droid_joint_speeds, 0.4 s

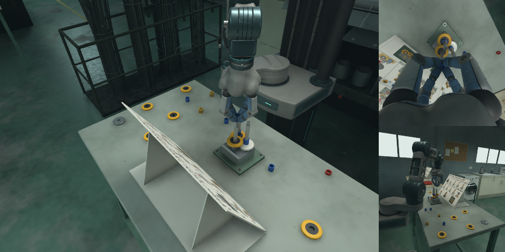R joints 27 -75 12 93 1 75 -44, 464 198 1040, 0 0 -100, 0 100 0, 12, tips 0 -15 156, 16 0 155, 0 15 155, -15 0 156. Torso joints 577. Base. Camera 894 598 1503, -41 -64 -65, -80 59 -6

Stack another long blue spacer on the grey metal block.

[0.03, -0.02, 0.04, 0.09, 0.00, -0.12, 0.00, 1.00, 0.000, 0.000, 0.000, 0.000, 0.000, 0.000, 0.000, 0.000, 0.000, 0.000, 0.000, 0.000, 0.000, 0.000, 0.000, 0.000]
